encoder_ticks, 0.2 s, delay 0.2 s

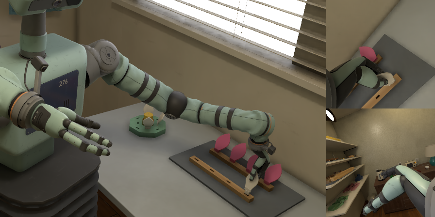R joints -2 107 37 136 70 -59 155, 442 -253 534, 67 64 -38, 73 -66 17, 81, tips 13 -10 103, 18 89 104, 3 90 105. L joints 39 43 -7 64 71 -116 107, 534 453 85, -14 -41 -90, -29 -86 43, 2, tips 13 -32 105, 17 -47 105, 3 -46 106. Torso joints 284. Base. Camera 852 -786 937, -43 78 -46, 85 52 9
2022,3267,2473,3600,2844,1375,3817,81,13,-10,103,18,89,104,3,90,105,2497,2538,1969,2772,2851,726,3267,2,13,-32,105,17,-47,105,3,-46,106,284,0,0,2048

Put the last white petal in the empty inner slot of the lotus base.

2021,3267,2473,3600,2843,1375,3817,81,13,-10,103,18,89,104,3,90,105,2512,2552,1987,2800,2898,651,3305,0,13,-34,104,17,-46,105,3,-45,106,284,0,0,2048
